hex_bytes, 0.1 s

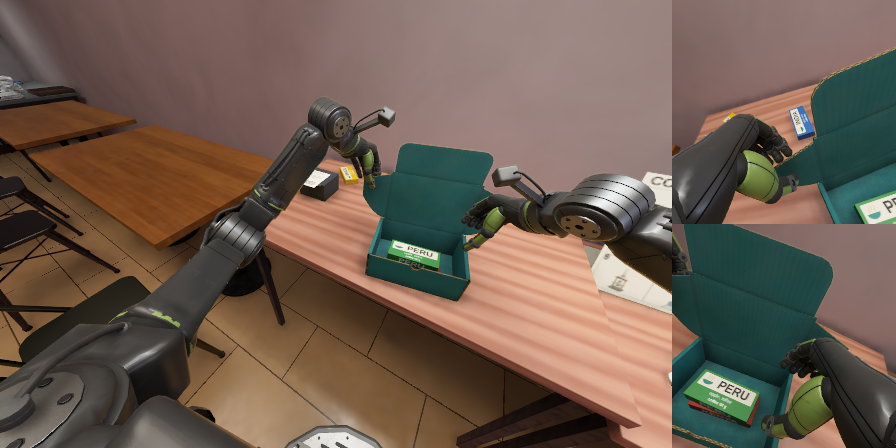R 290 328 365, -30 93 21, 39 -8 92, 67, tips 15 6 124, 21 87 125, 4 88 125, -12 88 122, -27 89 109. L 101 293 531, 33 94 -7, -34 5 -94, 22, tips 15 -28 125, 21 -65 125, 4 -65 126, -13 -66 122, -28 -68 109. Base. Camera 490, 0 64 77, 100 0 0

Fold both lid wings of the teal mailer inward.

79583971080B82981865180181C8008007E18008007E28008007E18008027E3800805802800800800800DE48017E480180081D80180082580180081E8007FF826801800800800
